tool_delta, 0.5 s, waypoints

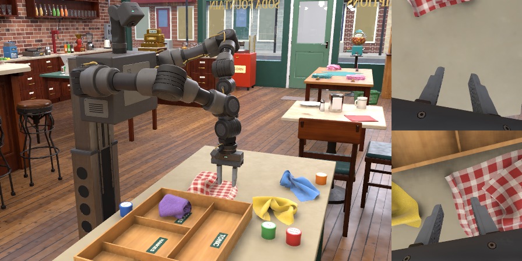R 114 568 1343, 0 100 0, -92 0 39, 44. L 131 470 1683, 0 100 0, -70 -1 71, 40. Base. Camera 657, 0 26 96, 100 0 0

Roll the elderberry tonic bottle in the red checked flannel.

R500497510500500500499 L539428541501500473500 B500500500
